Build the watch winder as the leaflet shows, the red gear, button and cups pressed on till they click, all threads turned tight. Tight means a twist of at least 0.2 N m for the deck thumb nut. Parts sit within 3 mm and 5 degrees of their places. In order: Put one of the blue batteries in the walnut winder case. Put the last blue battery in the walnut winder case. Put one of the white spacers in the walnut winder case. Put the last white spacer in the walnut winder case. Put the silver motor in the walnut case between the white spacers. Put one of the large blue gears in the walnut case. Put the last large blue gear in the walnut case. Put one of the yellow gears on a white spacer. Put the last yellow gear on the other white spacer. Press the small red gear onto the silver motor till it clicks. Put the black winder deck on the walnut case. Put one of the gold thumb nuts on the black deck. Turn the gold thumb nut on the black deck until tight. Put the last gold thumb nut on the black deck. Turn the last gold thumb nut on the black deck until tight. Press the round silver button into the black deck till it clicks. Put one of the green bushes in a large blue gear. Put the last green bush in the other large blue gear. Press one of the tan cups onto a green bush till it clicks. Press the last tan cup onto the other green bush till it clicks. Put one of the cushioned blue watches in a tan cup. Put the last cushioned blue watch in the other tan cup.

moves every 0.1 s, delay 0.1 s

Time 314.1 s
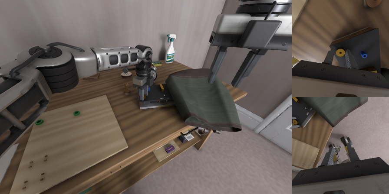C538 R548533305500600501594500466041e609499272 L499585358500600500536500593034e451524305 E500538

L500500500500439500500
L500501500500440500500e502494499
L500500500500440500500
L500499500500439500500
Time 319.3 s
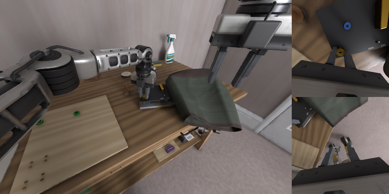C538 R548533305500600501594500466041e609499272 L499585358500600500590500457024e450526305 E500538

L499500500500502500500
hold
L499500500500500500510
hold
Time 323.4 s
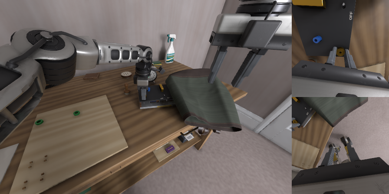C538 R548533305500600501594500466041e609499272 L500585358500600500484500401025e454518303 E500538

L499501500500559500500e499501500
L499500500500560500500
L499500500501560500500
L499500500501559500500
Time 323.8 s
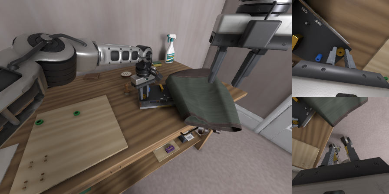C538 R548533305500600501594500466041e609499272 L499585358501600500414500448025e453519304 E500538

L499500500500559500500
L499500500500559500500
L499500500500559500500
L499500500500559500500
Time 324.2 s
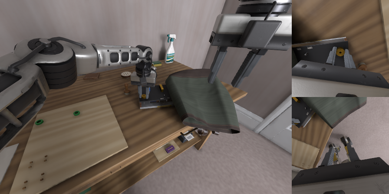C538 R548533305500600501594500466041e609499272 L500585358501600500405500532025e452521304 E500538

L499500500500559500500
L499500500501559500500
L499500500501559500500
L499500500500559500500
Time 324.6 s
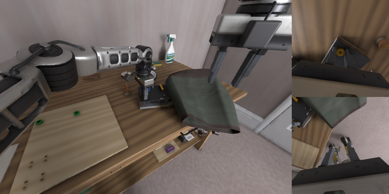C538 R548533305500600501594500466041e609499272 L500585358501600500463500593025e451523304 E500538

L499500500500559500500
L499500500501560500500
L499500500501560500500
L499500500501559500500
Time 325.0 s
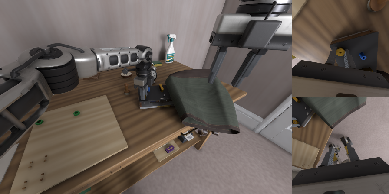C538 R548533305500600501594500466041e609499272 L500585358501600500547500588025e451525305 E500538

L499500500500559500500
L499500500500556500500e501498500
L499500500500536500500
L499500500500514500500
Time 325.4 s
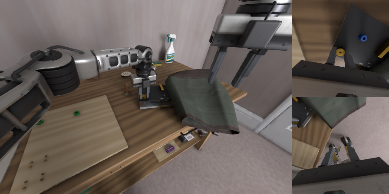C538 R548533305500600501594500466041e609499272 L500585358501600500597499523025e451525305 E500538

hold
hold
hold
L499500500500502500500
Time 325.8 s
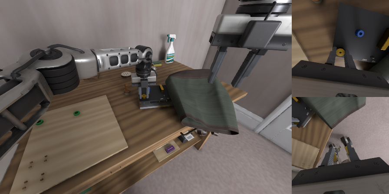C538 R548533305500600501594500466041e609499272 L500585358500600500599500511025e451525305 E500538

L499500500500509500500
L499500500500515500500
L499500500500511500500
L499500500500505500500
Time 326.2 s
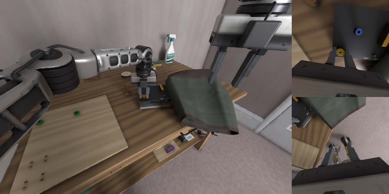C538 R548533305500600501594500466041e609499272 L500585358500600500600500499025e451525305 E500538

hold
hold
L499500500500509500500
L499500500500516500500
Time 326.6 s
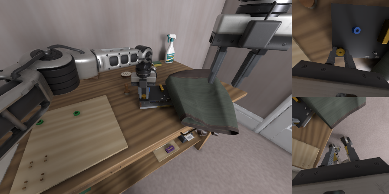C538 R548533305500600501594500466041e609499272 L500585358500600500600500495025e451525305 E500538

L499500500500512500500
L499500500500505500500
hold
hold
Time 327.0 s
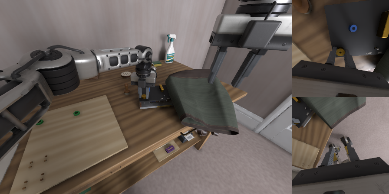C538 R548533305500600501594500466041e609499272 L500585358501600500598499481025e451526305 E500538

L499500500500502500510
hold
L500500500500501500500
hold
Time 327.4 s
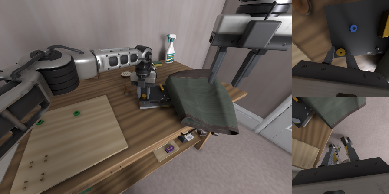C538 R548533305500600501594500466041e609499272 L499585358501600500598499480035e450526305 E500538

L500496500
L500489500
L495485492500499500503
L485485478500497500500
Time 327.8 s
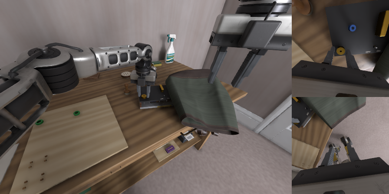C538 R548533305500600501594500466041e609499272 L499582358501600500598500480036e450525305 E500538

L475486467500496500504
L472488461500496500500
L472489459500495500504
L471489458499495500500
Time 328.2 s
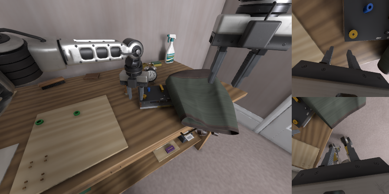C538 R548533305500600500594500466041e609499272 L489577344500600501599500485046e433518302 E500538

L471489459499495500504
L471490459499495500500
L471489459499495500505
L471489459499495500500e465491475
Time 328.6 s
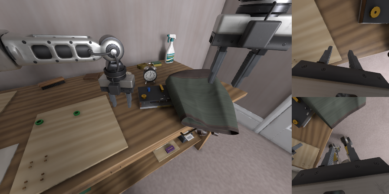C538 R548533305500600500594500466041e609499272 L477572326501600501600500492055e414514295 E500538

L472490459499496501503
L473490461499496501500
L477491468499496500500
L484494477499497500500
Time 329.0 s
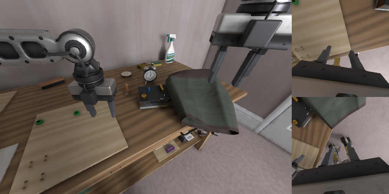C538 R548533305500600500594500466041e609499272 L465568309500600501600500499058e399511284 E500538

L491497487
L496499495
L499500499500500500503
hold
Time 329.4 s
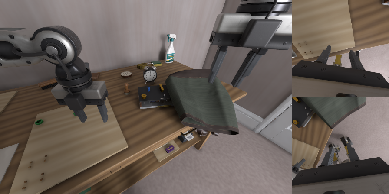C538 R548533305500600501594500466041e609499272 L461567304500600500600500500059e394512279 E500538

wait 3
L500499500
R500501500e501498500 L500497500e501495500
Re502496500 L500494500e501492500
Re502495500 L500492500e500491500
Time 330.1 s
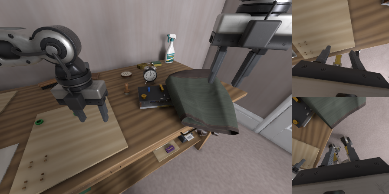C538 R548533305500600501594500466041e609499272 L462566304500600500600500500061e394511278 E500538

Re503494500 L500490500e500490501
Re503492501 L500487500e500487501
Re503490501 L500485500e500484500
Re503489501 L500483500e500482500
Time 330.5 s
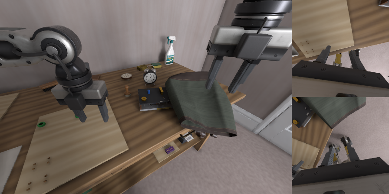C538 R548538305500600501594500466041e610501272 L462567304500600500600500500061e394511279 E500538

R500501500e504488501 L500481500e500481500
Re504488501 L500480500e500479500
Re503488501 L500479500e500479500
Re503488502 L500478500e500480500
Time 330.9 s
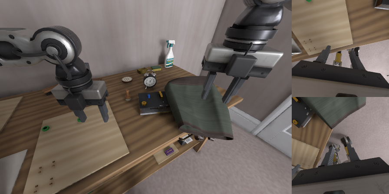C538 R548546305500600501594500466041e612504273 L462567304500600500600500500061e394511278 E500538

Re503487502 L500478500e500479500
Re503486502 L500479500e500478500
Re502486502 L500480500e500478500
Re502487502 L500481500e500480500
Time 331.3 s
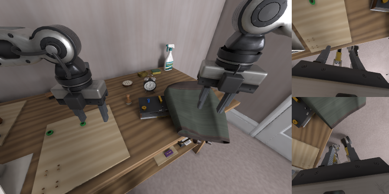C538 R548556305500600500594500466041e613507274 L462566304500600500600500500061e394511278 E500538

R500499500e502488502 L500482500e500482500
R500499500e501489502 L500484500e500484500
Re501491501 L500486500e500486500
Re501493501 L500489500e500488500
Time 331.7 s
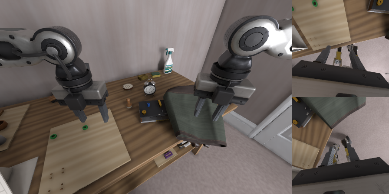C538 R548564305500600500594500466041e614510274 L462567304500600500600500500061e394511279 E500538

Re501494501 L500491500e500490500
R500499500 L500493500
hold
hold
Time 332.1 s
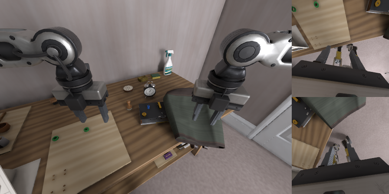C538 R548568305500600501594500466041e614512275 L462567304500600500600500500061e394511278 E500538

hold
L500499500
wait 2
R503506501500498500500
R508514501501496500504
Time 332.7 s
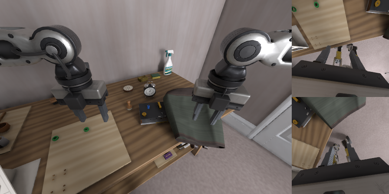C538 R548567305500600501594500466041e614512275 L462566304500600500600500500061e394511278 E500538

R515526502503493500500
R520536503505491499506
R522541504506490499500e514519486
R522542504506489499504e514518484
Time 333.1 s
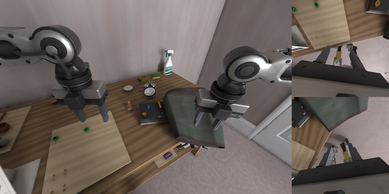C538 R554578306500600505597501475049e618518272 L462566304500600500600500500061e394511278 E500538

R522543504505489499500e513519484
R522543503506489499503e512520483
R519542503507490499500
R516541502509492499500
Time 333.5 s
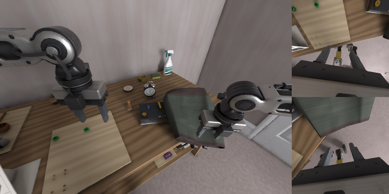C538 R564597308500599513600501491056e624527265 L462567304500600500600500500061e394511278 E500538

R513538503513495499500
R510535503516498499500
R507533502517500499500
R506532501517501500500
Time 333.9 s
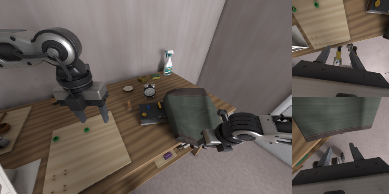C538 R569614309500595530600500499056e627535259 L462567304500600500600500500061e394512279 E500538

R506531501517500500500
R505529501516500500500
R503520501513500500500
R501510501509500500500
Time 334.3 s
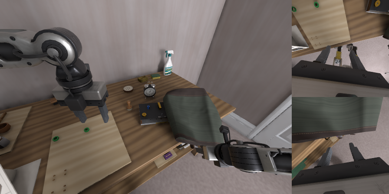C538 R572628309501586552600500498056e627542257 L462567304500600500600500500061e394512279 E500538

R501504501
R501503501
R500503501
hold
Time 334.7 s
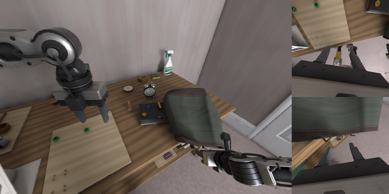C538 R572631309501581558600501498056e627545256 L462567304500600500600500500061e394512279 E500538

hold
hold
R500508502502502499497
R499516505504504499493
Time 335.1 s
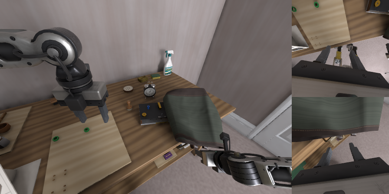C538 R572632309501581559600500498056e627545257 L462567304500600500600500500061e394512279 E500538

R498524508505506499500
R498528510506508499496
R498528511507508499500
R499526512507508499500
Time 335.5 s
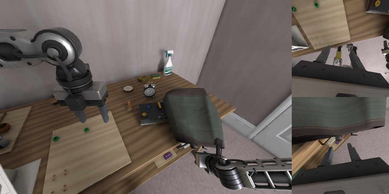C538 R571643313508576564599499488045e622554264 L462567304500600500600500500061e394512279 E500538

R500519513505506500500
R500512513
R501507514e494502509
R502505513500500500500
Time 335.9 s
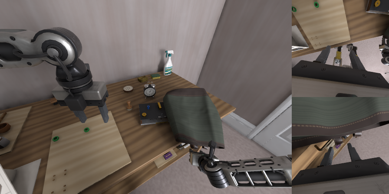C538 R571650319513572568598500481045e616562268 L462567304500600500600500500061e394512279 E500538

R502503512
R501502510
R500501506
R501501503
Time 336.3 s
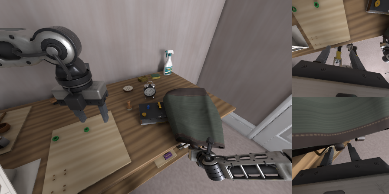C538 R572651323513572568598500481045e615562271 L462567304500600500600500500061e394511278 E500538

R501500502
R500500501
hold
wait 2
R500500500500500500460
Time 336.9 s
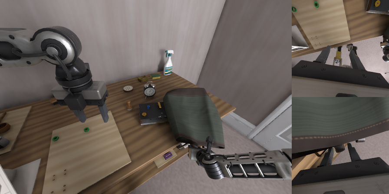C538 R572651324513572568598500481045e614562271 L462567304500600500600500500061e394511278 E500538

R500500500500500500460
R500500500500500500476
hold
R500499499
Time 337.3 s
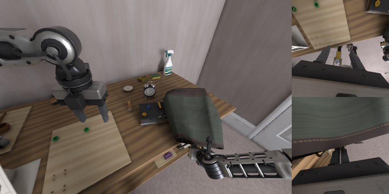C538 R572651324513572568598500481003e614562271 L462567304500600500600500500061e394511278 E500538

R500494498499499500500
R501487496498498500500
R501481495497497500500
R501477494497497501500
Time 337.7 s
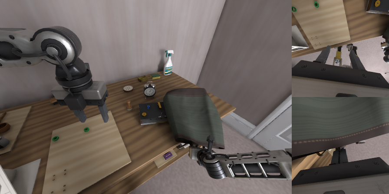C538 R572649323512573567598499483002e616560270 L462567304500600500600500500061e394511278 E500538

R501475495497497501500e512480492
R501475496497497500500e510481493
R500472499497497500500e510480492
R501469501498497500500
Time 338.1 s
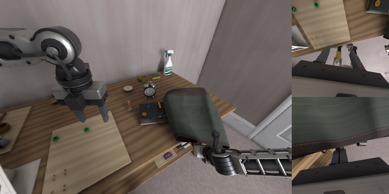C538 R573638321509576564599500487002e621552266 L462567304500600500600500500061e394511278 E500538

R501465505498497500500
R501463508497496501500
R500462509497496501500
R500463510498497500500
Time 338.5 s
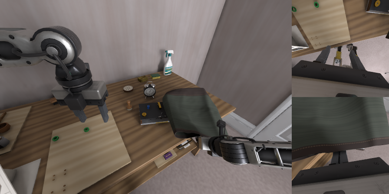C538 R573624322505579561600500492002e626543261 L462567304500600500600500500061e394511278 E500538

R500464512498497500500
R501463515498497500500e502484497
R500463518499497500500e502484499
R500462520500497500500e500487500
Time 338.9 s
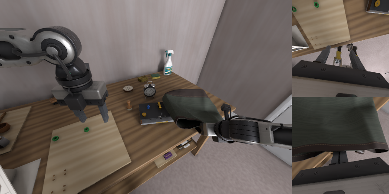C538 R573608327502581559600500497002e628536258 L462567304500600500600500500061e394511278 E500538

R500463522500496500500e498488502
R500464524500496500500e497487506
R499464525500497500500
R499464526501497500500
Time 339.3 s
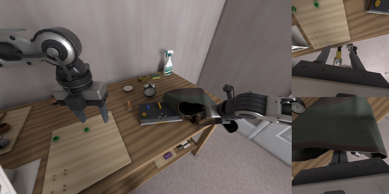C538 R573592337499581558600500502002e627531259 L462567304500600500600500500061e394511278 E500538

R499465527501497499500
R499466527501497499500
R498470527500497500500
R499473526500497500500
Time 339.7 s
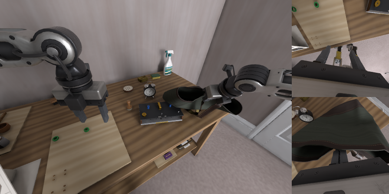C538 R573578348497581559600499507002e624526264 L462567304500600500600500500061e394511278 E500538

R499476525
R500477525501498500500e489488514
R499478526501498500500
R499478527501498500500
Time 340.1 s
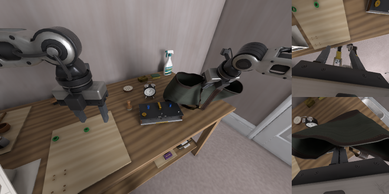C538 R572567359494581558599500510002e620521271 L462567304500600500600500500061e394511278 E500538

R499479527500498500500
R499480527500498500500
R499484522501498500500
R499489515
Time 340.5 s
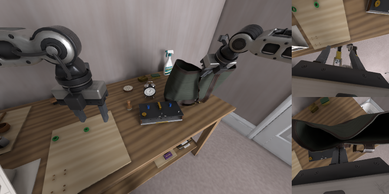C538 R572558371493581558599500513002e614518278 L462567304500600500600500500061e394511278 E500538

R500493508
R500496504
R501498501500500500500
hold
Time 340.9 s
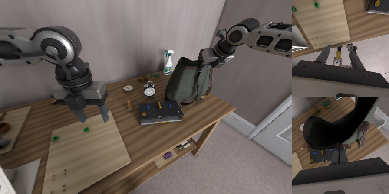C538 R572555376492581558599500514002e611517281 L462567304500600500600500500061e394511278 E500538

hold
R500498500
hold
hold
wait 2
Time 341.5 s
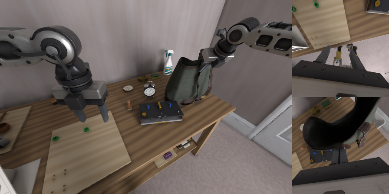C538 R572555376492581558599500514002e611517281 L462567304500600500600500500061e394511278 E500538

hold
hold
R500499499
hold
hold
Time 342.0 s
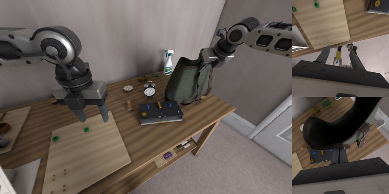C538 R572555376492581558599500514002e611517281 L462567304500600500600500500061e394511278 E500538

hold
hold
hold
hold
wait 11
